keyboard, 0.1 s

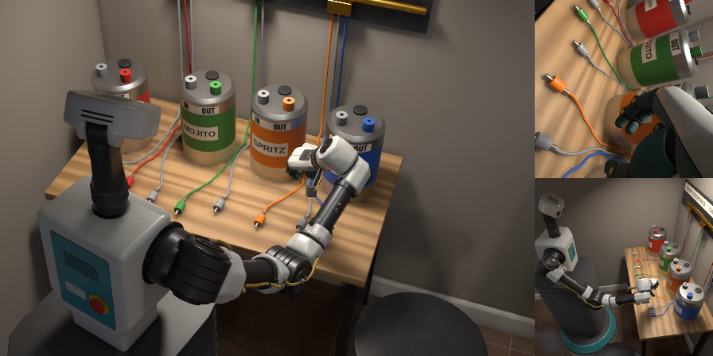R 138 1328 1383, 21 91 35, -85 0 52, 39, tips 15 20 124, 24 74 125, 6 74 125, -10 40 67, -21 39 60. Base. Camera 2242, 2 69 72, 100 -3 0

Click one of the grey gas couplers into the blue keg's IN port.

> f12
